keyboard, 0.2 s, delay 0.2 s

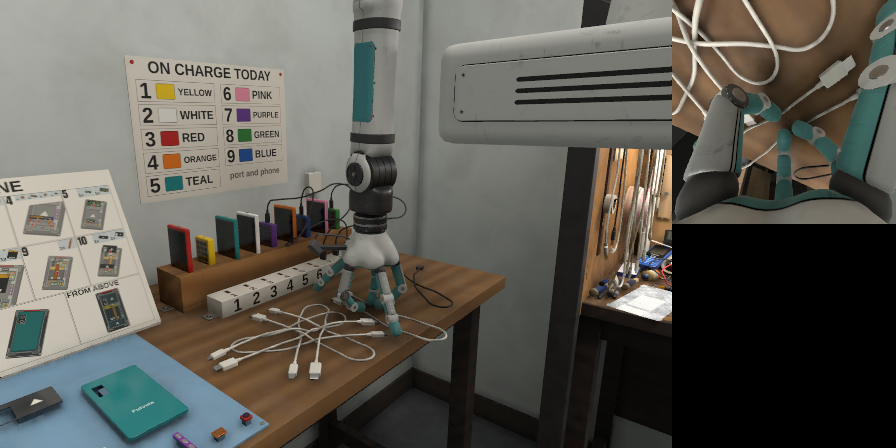R 57 343 772, -1 100 1, 80 0 59, 20, tips 0 -18 133, 112 -37 129, 11 15 133, -11 15 133, -108 -35 133. Base. Camera 354, 0 23 97, 100 1 0

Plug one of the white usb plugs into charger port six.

> r32 s1
